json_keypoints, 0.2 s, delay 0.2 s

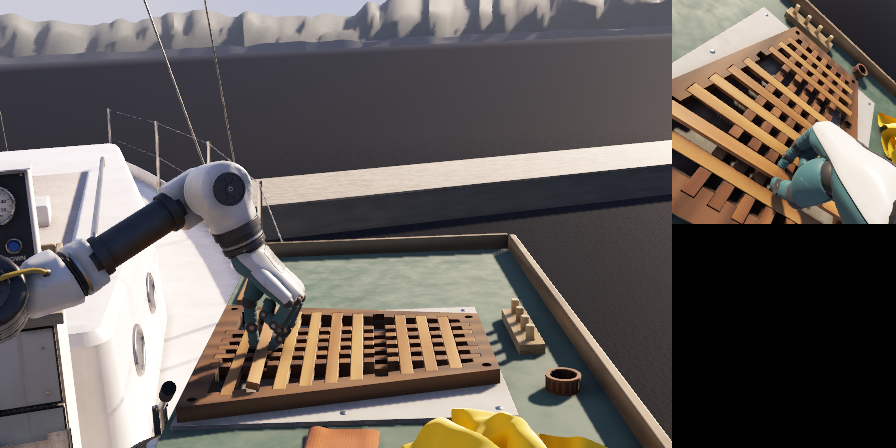R 488 -481 43, -20 22 -95, 74 -60 -29, 3, tips 15 34 125, 15 61 125, 6 45 64, -10 43 56, -22 41 51. Base. Camera -121 -1437 448, 60 77 -21, 78 -62 -5
{"arm": {"points": [511.8, -507.5, 157.2, 479.2, -473.9, 46.1, 496.6, -488.0, 39.2], "thumb": [15.3, 34.3, 124.7], "index": [15.5, 60.6, 125.5], "middle": [6.2, 44.9, 63.8], "ring": [-10.2, 42.6, 56.3], "little": [-21.8, 41.5, 51.3]}, "base": [0.0, 0.0, 0.000]}

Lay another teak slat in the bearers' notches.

{"arm": {"points": [510.6, -510.9, 152.7, 481.6, -477.1, 40.8, 496.4, -489.2, 35.1], "thumb": [15.8, 43.2, 122.0], "index": [16.5, 52.4, 122.4], "middle": [6.1, 45.0, 63.8], "ring": [-10.5, 42.0, 56.8], "little": [-21.4, 41.5, 51.3]}, "base": [0.3, 0.1, 0.000]}
